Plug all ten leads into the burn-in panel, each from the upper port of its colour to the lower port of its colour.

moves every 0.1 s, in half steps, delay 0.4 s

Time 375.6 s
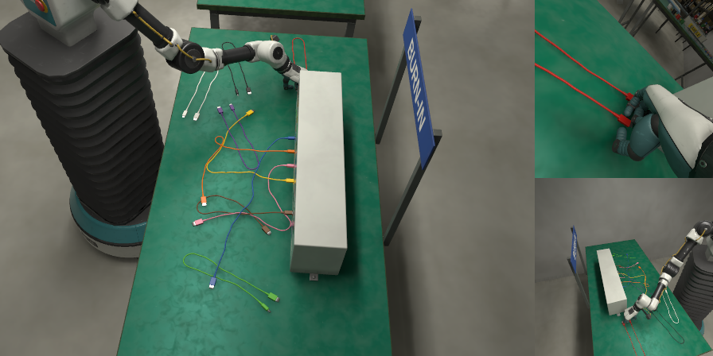C555 R533833586500600501600500506011t517527606i518562606m506543574r490540565l478539559e439763549

Rt502511495i502491496m500500497r500500497l500500498
R498500500t502515492i503486492m500500497l500500498
R498486500m500500497r499501497l500501498
R496472500498502500500t502518490i503482490m500500497l500501498
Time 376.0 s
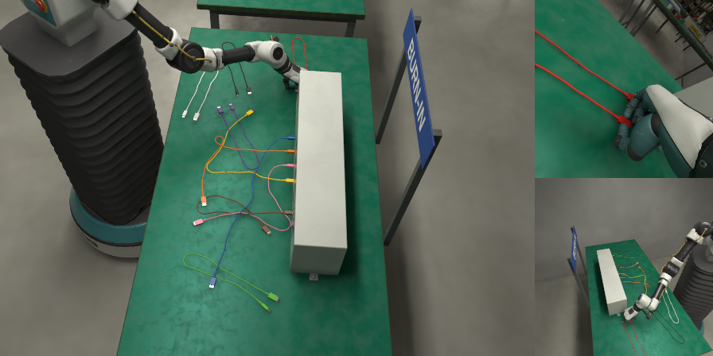C555 R533833586500600501600500506002t518533605i519558605m506544569r491540561l479540555e439763549

R492458501498510498500t502519489
R484458505500518500500i504482489m500501498r500501499l500501499
R477470509500530500500
R473484510500536500500
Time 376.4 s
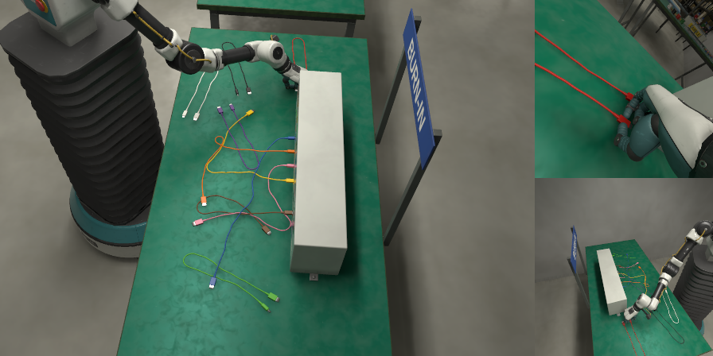C555 R533833586500600501600500506002t518534605i519558606m506544566r490540558l479540553e439763549

R471492510500540500500i504482488r500501499
R471496510500540500500
R469496510498540500500
R469496510498540500500
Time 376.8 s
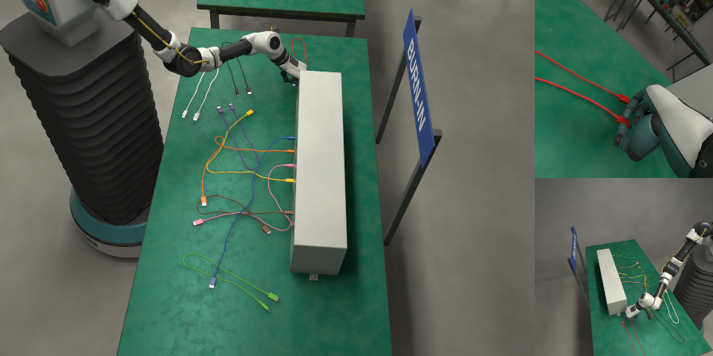C555 R530826586500600500600500490002t518534606i519557607m506544563r490542557l478542551e437765547

R471496510500540500500
R471498508500540500500
R469496510500540500500
R469496510498540500500
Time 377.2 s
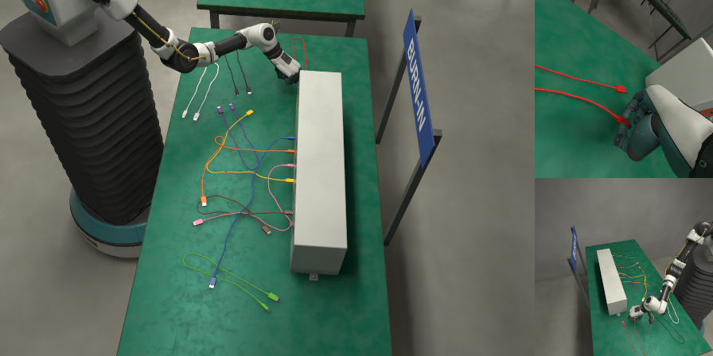C555 R526826588500600500594500467002t518534607i519557607m506545563r490542556l478542551e434766553

R471496510500540500500
R471496510500540500500
R469496510500540500500
R469496508498540500500
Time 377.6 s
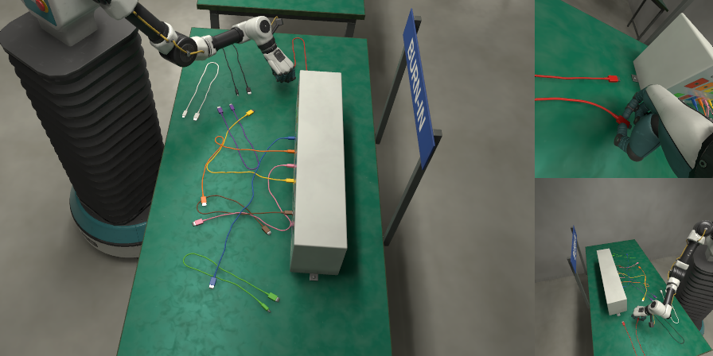C555 R519826590500600500579500439002t518534607i519557607m506545563r490542556l478542551e432765560

R469496508500540502500
R471496510500540502500
R471496510500540500500
R471494510498540500500
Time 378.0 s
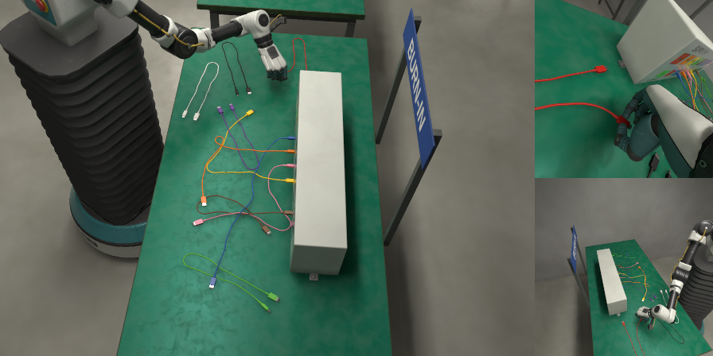C555 R514826592501600500558500419002t518534607i519557607m506545563r490542556l478542551e432763567

R469496508500540500500
R467496508500540500500t501520488i504482487
R463498508500540500500
R455502509500538500500
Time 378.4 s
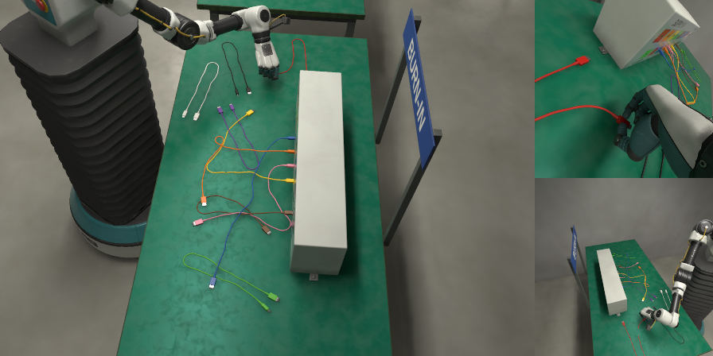C555 R508826594500600500533500406002t518534607i519557607m506545563r490542556l478542551e434760574

R441514508500528500500
R437524506500516502500
R454530501
R478526501
